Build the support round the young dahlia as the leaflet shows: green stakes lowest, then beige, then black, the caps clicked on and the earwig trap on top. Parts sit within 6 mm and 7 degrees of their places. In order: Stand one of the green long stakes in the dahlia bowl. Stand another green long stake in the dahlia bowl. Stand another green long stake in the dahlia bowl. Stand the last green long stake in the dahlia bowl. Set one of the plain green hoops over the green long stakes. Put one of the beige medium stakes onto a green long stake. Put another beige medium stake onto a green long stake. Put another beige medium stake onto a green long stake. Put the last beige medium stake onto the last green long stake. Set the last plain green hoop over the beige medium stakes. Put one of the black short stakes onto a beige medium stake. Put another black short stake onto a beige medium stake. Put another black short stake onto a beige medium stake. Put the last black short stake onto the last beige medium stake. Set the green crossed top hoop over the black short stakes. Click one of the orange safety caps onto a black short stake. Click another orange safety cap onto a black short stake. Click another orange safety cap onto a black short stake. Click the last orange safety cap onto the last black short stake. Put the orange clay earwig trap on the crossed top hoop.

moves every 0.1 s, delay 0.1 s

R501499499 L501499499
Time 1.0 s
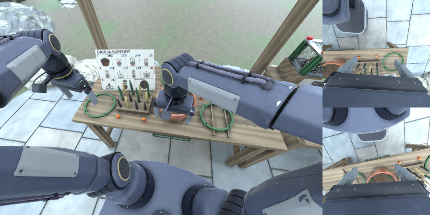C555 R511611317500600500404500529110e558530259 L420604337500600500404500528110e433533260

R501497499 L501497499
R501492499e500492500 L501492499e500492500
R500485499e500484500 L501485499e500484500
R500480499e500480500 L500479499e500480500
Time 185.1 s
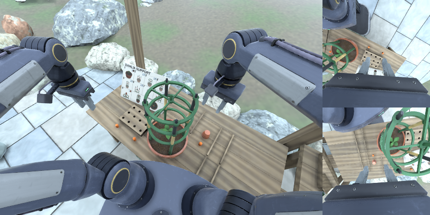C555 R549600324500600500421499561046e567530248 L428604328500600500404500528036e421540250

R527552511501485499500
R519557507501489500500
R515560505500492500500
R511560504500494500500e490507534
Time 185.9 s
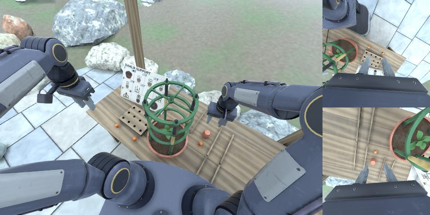C555 R566648331500600499405500532046e564536274 L428604328500600500404500528036e421540250

R503563500501498500500
R503561501501498500500
R502561500
R501561500
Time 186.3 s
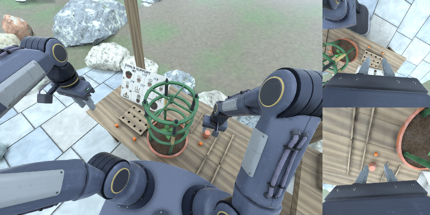C555 R568677331500600500404500529046e564549295 L428604328500600500404500528036e421540250

R501561499
R500552499
R500545499
R500531500
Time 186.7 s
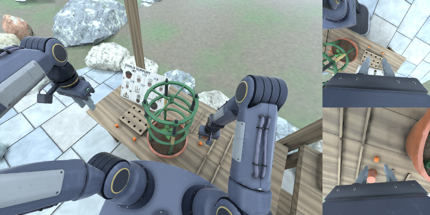C555 R569700331500600500404500529046e566568311 L428604328500600500404500528036e420540250

R500518499500499500500
R500508499
hold
hold
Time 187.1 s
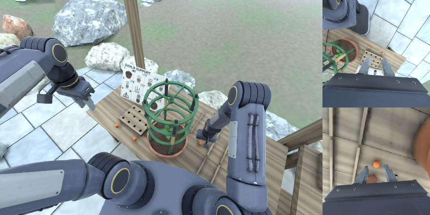C555 R569712331500600500404500528046e567577316 L428604328500600500404500528036e420540250

hold
hold
R500508500
R500517500
R500519500
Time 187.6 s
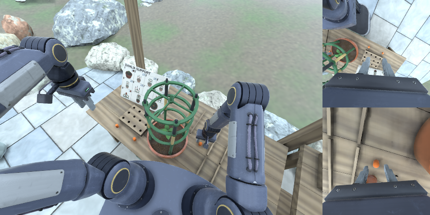C555 R569715332500600500404500528046e567578317 L428604328500600500404500528036e421540250

R501516500
R501513499
R500510499
R500506499
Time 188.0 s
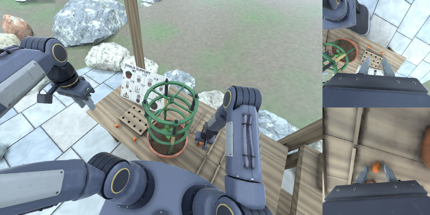C555 R569722332500600500404500528046e567585319 L428604328500600500404500528036e421540250

hold
hold
R500499499500501500460
R500499499500501500460
R501500500501500500460
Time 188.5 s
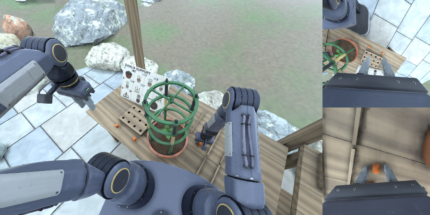C555 R569723332500600500404500529046e567587320 L428604328500600500404500528036e420540250

hold
R500499499
R500499499500500500468
hold
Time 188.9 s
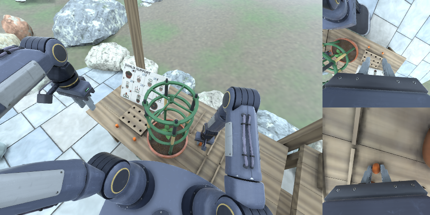C555 R569723332500600500404500528021e567587320 L428604328500600500404500528036e420540250

hold
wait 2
R500485499
R500468499
R500452499
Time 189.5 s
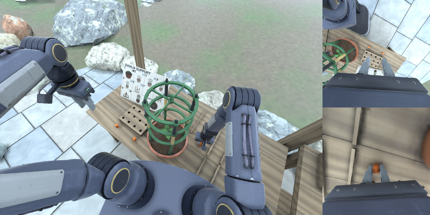C555 R569720332500600500404500529021e567585319 L428604328500600500404500528036e420540250

R500442499
R499436500
R498438499
R498437499
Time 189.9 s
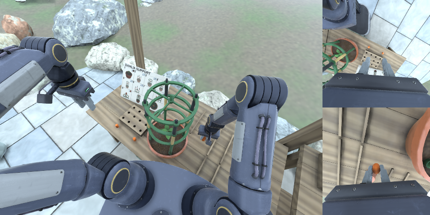C555 R569696332500600501404500529021e566563308 L428605328500600500404500528036e421540250

R497434500
R496435500
R496436500
R495437501
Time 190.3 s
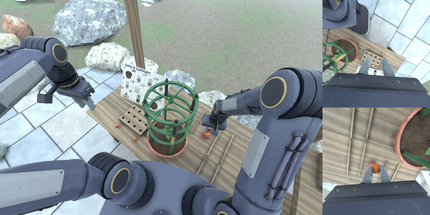C555 R567668332500600501404500529021e564544288 L428605328500600500404500528036e421540250

R494437501
R492437501
R490435502
R488436502
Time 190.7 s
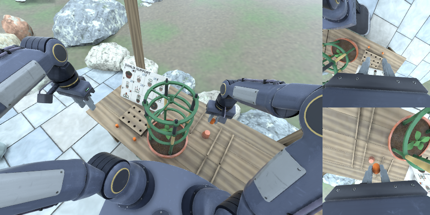C555 R565644333500600501404500529021e564534270 L428605328500600500404500528036e421540250

R486438502
R481439504
R476441505
R470444506
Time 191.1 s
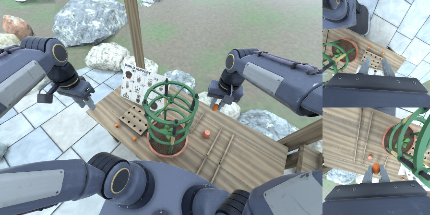C555 R559616334500600501404500529021e565531259 L428604328500600500404500528036e421540250

R466448506e483500505
R464455506
R468469506
R477490505
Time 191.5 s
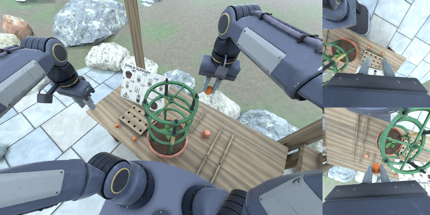C555 R546592337500600501404500529021e560531260 L428604328500600500404500528036e421540250

R486510502
R494517500
R499515499
R501508499
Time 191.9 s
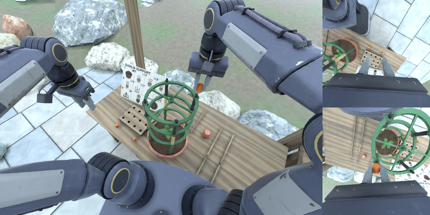C555 R537590339500600500404500529021e556531263 L428604328500600500404500528036e421540250

hold
R500500499
hold
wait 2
R501501499
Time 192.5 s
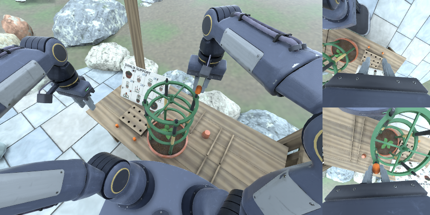C555 R536593339500600500404500529021e556531263 L428604328500600500404500528036e421540250

R501503499
R501505498
R501504498
R501504499
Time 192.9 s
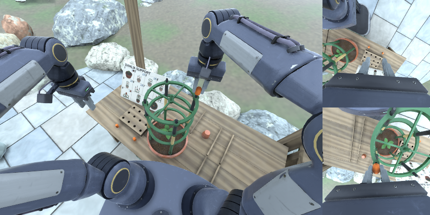C555 R537595339500600500404500529021e556531263 L428604328500600500404500528036e421540250

R501504499
R500504499
R500504499
R501504499
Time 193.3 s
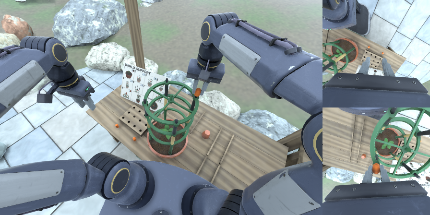C555 R537596339500600500404500529021e556532263 L428604328500600500404500528036e421540250

R501504499
R501504498
R500504498
R500504499
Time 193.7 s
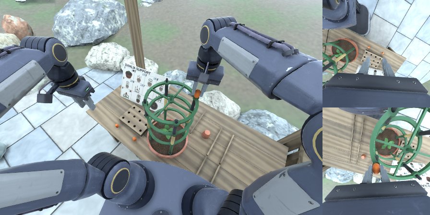C555 R537599339500600500404500529021e556532263 L428604328500600500404500528036e421540250

R500505499
R501504499
hold
hold
R501501499
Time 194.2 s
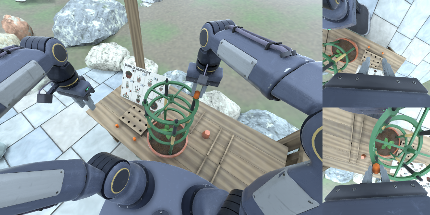C555 R536600339500600501404500529021e556532264 L428604328500600500404500528036e421540250

R501500499500500500525
hold
hold
hold
hold
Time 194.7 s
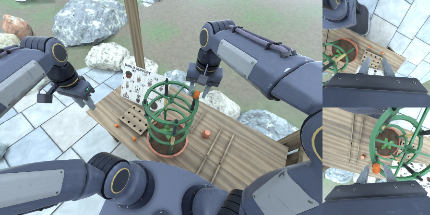C555 R537600339500600500404500529044e556532263 L428604328500600500404500528036e421540250

hold
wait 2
R501486498 L499502504500500500510
R502474498 L497507510
R508468496 L495520518
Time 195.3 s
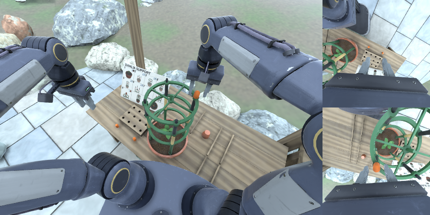C555 R537596339500600501404500529046e556532263 L428605329500600500404500529036e421539251

R518469492 L493534524
R534477486 L492544528
R547489481 L492547529
R555497477 L492550530
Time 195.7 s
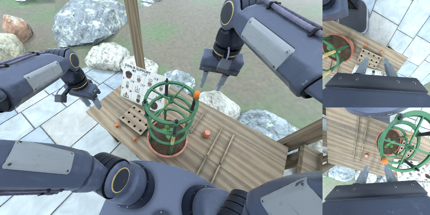C555 R547585334500600501404500529046e561531259 L425621341500600499404500528046e426535265

R554503477 L492549529
R554505477 L491550528
R553505478 L491551526
R552505477 L492553524
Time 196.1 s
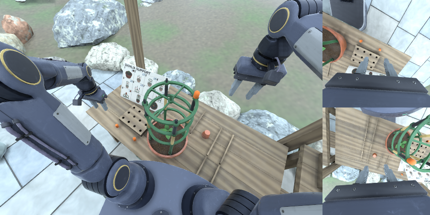C555 R571587325499600501404499529046e573531247 L421644354500600499404500528046e434535292

R548505479 L494554521
R536504484 L495555518
R524502489 L495556516
R512500494 L496558513
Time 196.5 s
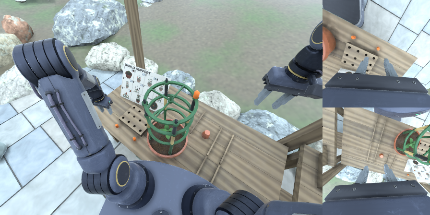C555 R588589317499600501404499529046e579532239 L418665362500600499404500528046e436546316

L497559510
L498559508
L499557505
L500551502
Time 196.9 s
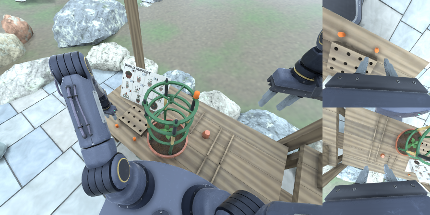C555 R591589316500600501404500529046e579532238 L417694367500600499404500528046e433564333

L500541501
L501527500
L501517499
L500507499
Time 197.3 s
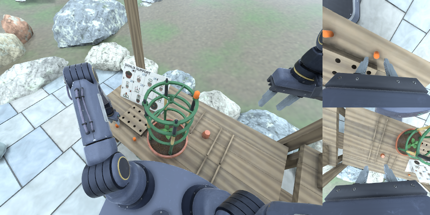C555 R591589316500600500404500529046e579532238 L417711368500600499404500528046e430579341

hold
hold
hold
L501508500
L500516501
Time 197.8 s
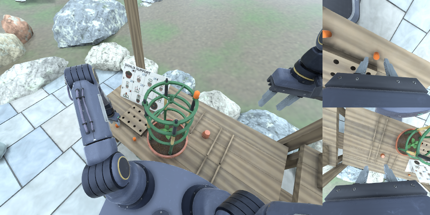C555 R591589316500600500404500529046e579532238 L416712368500600500404500528046e429580342

L500518500
L500516500
L500513499
L500510499
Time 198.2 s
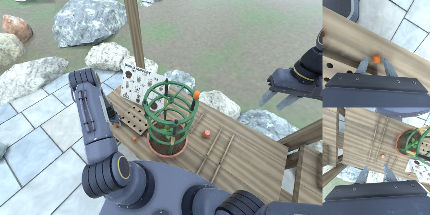C555 R591589316500600500404500529046e579532238 L417719368500600500404500528046e428587344

L500505499
hold
hold
L500499499500500500460
L500500499500500500460
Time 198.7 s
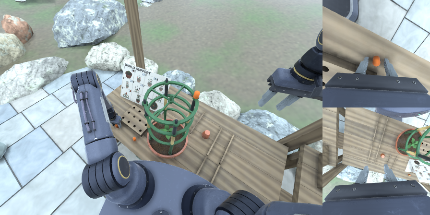C555 R591589316500600500404500529046e579532238 L416722368500600500404500528046e428590345

L500500499501500500460
hold
L500499500500500500464
hold
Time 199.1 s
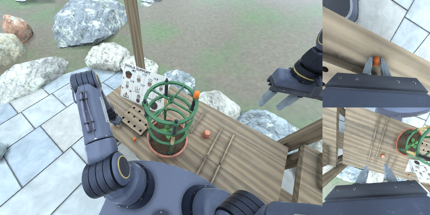C555 R591589316500600500404500529046e579532238 L416723368500600500404500528021e428590345

L501499499
hold
hold
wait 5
L499499500
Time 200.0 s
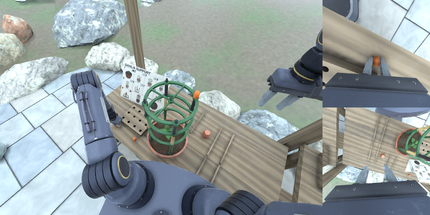C555 R591589316500600500404500529046e579532238 L417723368500600500404500528021e428590345

hold
hold
hold
L500485499
L501469499
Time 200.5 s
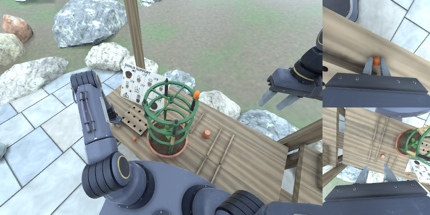C555 R591589316500600500404500529046e579532238 L416722368500600500404500528021e428590345

R501500498 L502453498
L503443497
L506436496
L509437494e518451473
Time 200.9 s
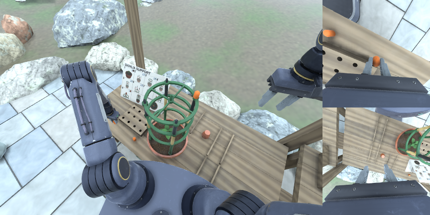C555 R591589316500600500404500529046e579532238 L417704368500600501404500528021e430573338

L512439493e519454470
L515438492e517456465
L518439490e515459460
L520441488e513464457
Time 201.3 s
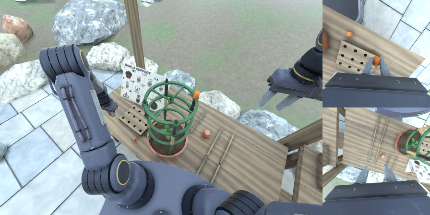C555 R591589316500600500404500529046e579532238 L422676365500600501404500528021e437552324

L523442486
L526443485
L528445484
L531447483
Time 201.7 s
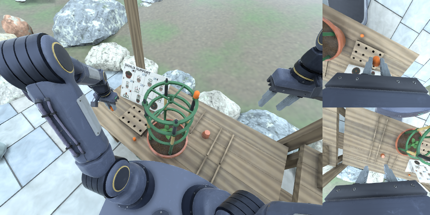C555 R591589316500600500404500529046e579532239 L432651360500600501404500528021e441538304

L534448481
L535451480
L538452479
L539454479
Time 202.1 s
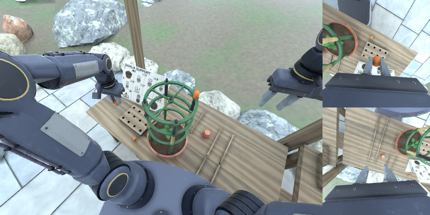C555 R591589316500600500404500529046e579532239 L446628352500600501404500528021e434533283

L540454478
L540454478
L540454478
L540455479
